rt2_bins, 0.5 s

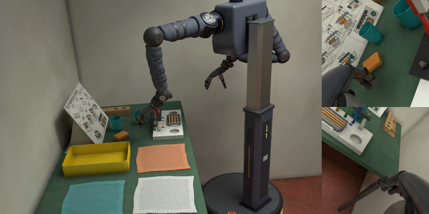R 249 -60 140, 0 0 -100, 71 70 0, 96, tips 15 -12 123, 21 106 124, 4 106 125, -13 107 122, -28 104 102. L 213 549 94, -6 15 -99, -96 -29 1, 73, tips 15 -3 125, 23 -91 126, 6 -90 125, -10 -40 66, -22 -39 60. Base. Camera -1152 1571 906, 71 -59 -38, -66 -75 -7

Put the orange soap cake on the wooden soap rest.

0 128 128 128 128 128 128 0 128 128 128 128 128 128 128 128 128 128 128 128 128 128 128 188 163 122 108 121 104 61 128 128 128 128 128 128 128 128 128 128 128 128 128 128 128 128 128 128
